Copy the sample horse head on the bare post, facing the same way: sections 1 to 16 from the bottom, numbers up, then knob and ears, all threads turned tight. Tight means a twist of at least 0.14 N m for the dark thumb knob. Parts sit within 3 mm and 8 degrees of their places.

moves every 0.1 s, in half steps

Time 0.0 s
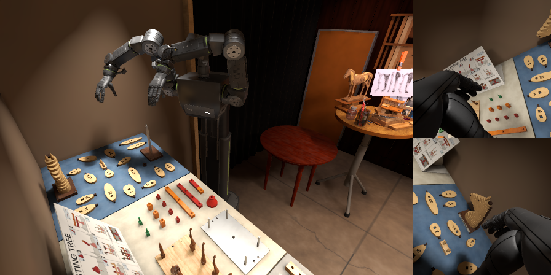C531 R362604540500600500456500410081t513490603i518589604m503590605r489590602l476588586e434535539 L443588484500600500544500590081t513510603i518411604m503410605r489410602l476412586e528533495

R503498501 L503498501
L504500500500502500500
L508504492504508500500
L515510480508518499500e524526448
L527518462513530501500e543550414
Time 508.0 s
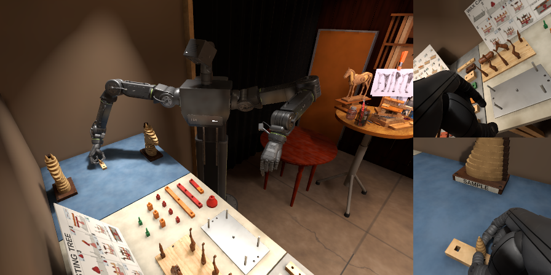C531 R339695510548583471428517433004t515526590i516548592m506537556r492535550l482534545e371593552 L553635414500600499554501584015t513480604i512441605m505464562r492466555l482467550e614579490

R502500506473500503500
R501500508471500504500
R501500508468500503500
R501500508468500503500t500504499i500496499
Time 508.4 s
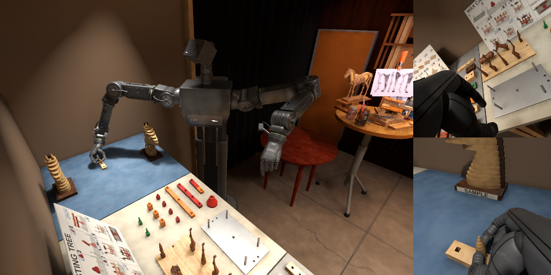C531 R339694510547578458428505431004t515526590i516548592m506537556r492535550l482534545e371597554 L553635414500600499554501584015t513480604i512441605m505464562r492466555l482467550e614579490

R501500508468500503500i500496498
R501500508471500504500t501505499i501495498m500500499r500500499
R501500506477500503500l500500499
R502500504t500505498
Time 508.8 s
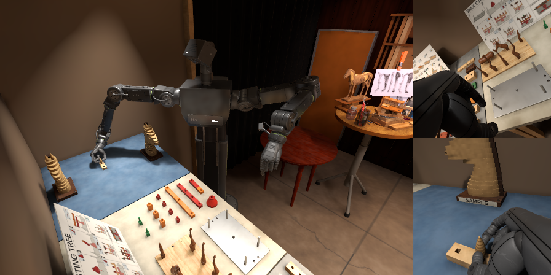C531 R339694511545571447428494431004t516526591i516548592m506537555r492535549l482534545e371602555 L553635414500600499554500584015t513480604i512441605m505464562r492466555l482467550e614579490

Rt500504498i500496498m500500499
Rt500503499i500497498
Rm500500501r500500501l501500501
hold
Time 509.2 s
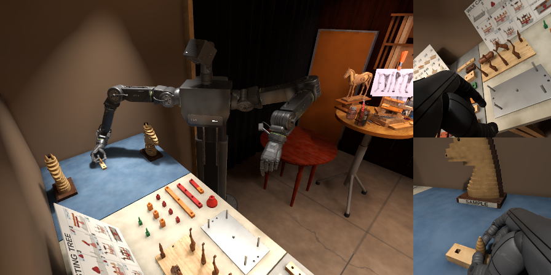C531 R339694511545571446428493431004t515526591i515548592m506537556r492535550l482534545e371603555 L553635414500600499554500584015t513480604i512441605m505464562r492466555l482467550e614579490

hold
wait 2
R503500501
R501502502
R501504502
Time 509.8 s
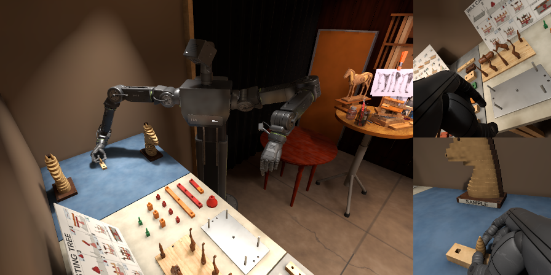C531 R339694511545571446428493431004t515526591i515548592m506537556r492535550l482534545e371603555 L553635414500600499554501584015t513480604i512441605m505464562r492466555l482467550e614579490

R501504502
R503504501
hold
hold
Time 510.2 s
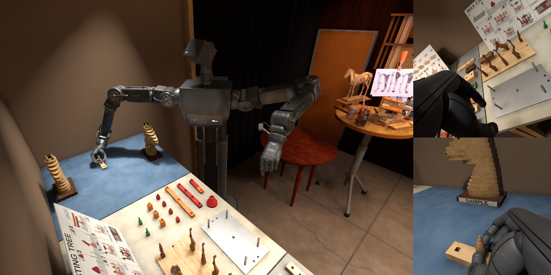C531 R339695511545571446428493431004t516526591i515548592m506537556r492535550l482534545e371604555 L553635414500600499554500584015t513480604i512441605m505464562r492466555l482467550e614579490

hold
hold
R501500502
R501502502
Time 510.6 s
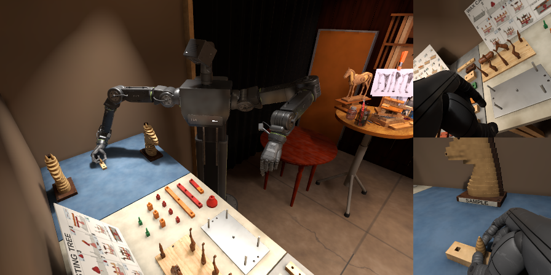C531 R339695511545571446428493431004t515526591i515548592m506537556r492535550l482534545e371604555 L553635414500600499554501584015t513480604i512441605m505464562r492466555l482467550e614579490

hold
R501502502
hold
hold
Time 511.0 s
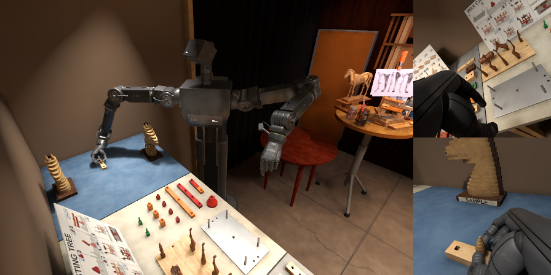C531 R339696511545571446428493431004t515526591i515548592m506537556r492535550l482534545e371605555 L553635414500600499554501584015t513480604i512441605m505464562r492466555l482467550e614579490

hold
Rt499503499i500498499m500500501
Rt500501500i500499500
Rt500499500i500501500m500500499
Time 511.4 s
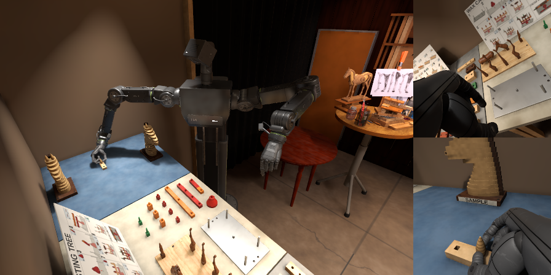C531 R339696511545571446428493431004t515526591i515549592m506537557r492535550l482534545e371605555 L553635414500600499554501584015t513480604i512441605m505464562r492466555l482467550e614579490

Rt500498500m500500499
Rt500498500i500502500
Rt500497500i500503500
Rt500495500i499507499m500500501r500500501l500500501
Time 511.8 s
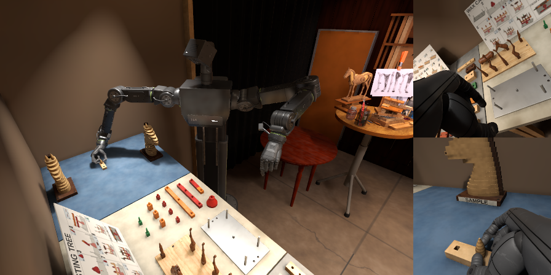C531 R339696511545571446428493431008t515523591i515551592m506537556r492535550l482534545e371605555 L553635414500600499554500584015t513480604i512441605m505464562r492466555l482467550e614579490

Rt499495500i499509500m500499504r500499502
Rt499497500i499507500m500500505r500499504
Rm500500505r500499504l500500501
Rr500499502l500500501
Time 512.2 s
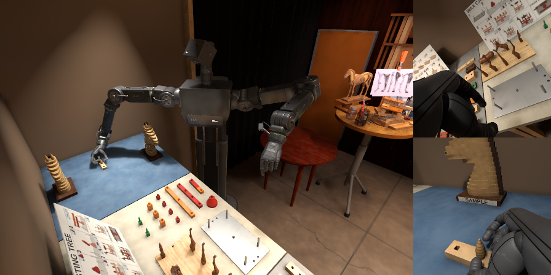C531 R339696511545571446428493431017t514519591i514559592m506537561r492534554l482534546e371605555 L553635414500600499554501584015t513480604i512441605m505464562r492466555l482467550e614579490

Rt500501500r500500502l500500501
Rl500500501
Rl500500501
Rl500500501
Rl500500501
Rl501499502
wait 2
R503470501
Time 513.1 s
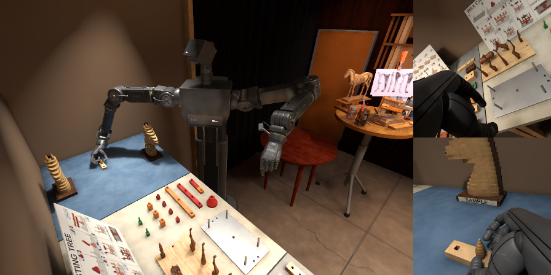C531 R339696511545571446428493431016t514520591i514560592m506537562r492534556l483533550e371605555 L553635414500600499554500584015t513480604i512441605m505464562r492466555l482467550e614579490

R503444501502498499500
R500430500511492500500
R502438499517488499500
R500458500517488499500
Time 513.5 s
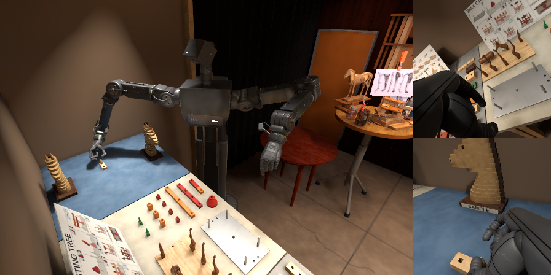C531 R339686511547574452431497428016t514520591i514560592m506537562r492534556l483533550e371595555 L553635414500600499554501584015t513480604i512441605m505464562r492466555l482467550e614579490

hold
hold
hold
hold
hold
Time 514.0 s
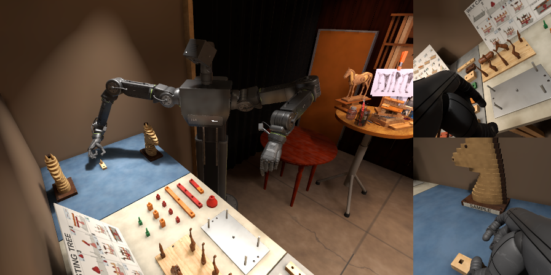C531 R339685511549575455433500426016t514520591i514560592m506537562r492534556l483533550e372592554 L553635414500600499554501584015t513480604i512441605m505464562r492466555l482467550e614579490

hold
R502498499
hold
R504498498499500498500
hold
R503498501
hold
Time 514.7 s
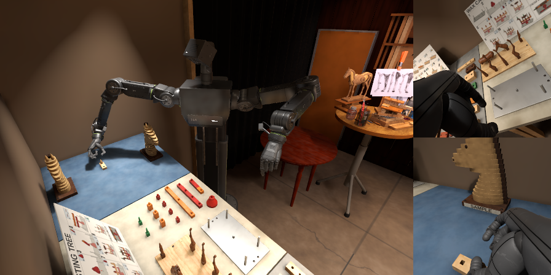C531 R339685510549574455433500426016t514520591i514560592m506537562r492534556l483533550e371592554 L553635414500600499554500584015t513480604i512441605m505464562r492466555l482467550e614579490

hold
Rt500499500i500501501
Rt500495507i499507508
Rt500484513i498518513
Rt500475512i499523510
Rt500475506i500519504
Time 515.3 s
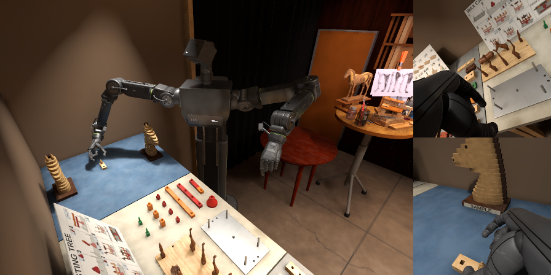C531 R339685510549574455433500426039t514505603i512577604m506537562r492534556l483533550e371593554 L553635414500600499554500584015t513480604i512441605m505464562r492466555l482467550e614579490

Rt499484500i501511500
Rt498493499i500505499
hold
hold
R501496502507486510500t500507501i500494501
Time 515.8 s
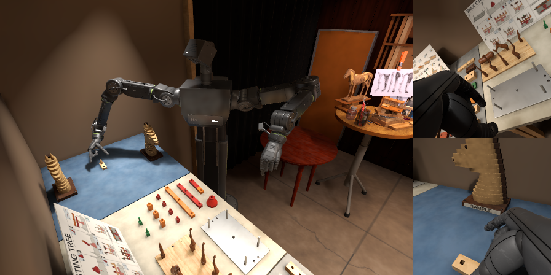C531 R339685510549574455433500426061t512489603i512589604m506537562r492534556l483533550e371593554 L553635414500600499554500584015t513480604i512441605m505464562r492466555l482467550e614579490

R501494502515470520500t500511501i500488501
R502492499524450535500t500514501i500488501
R502494499528438545500t500513500i500491499
R504494498526428554500t500512500i500491499
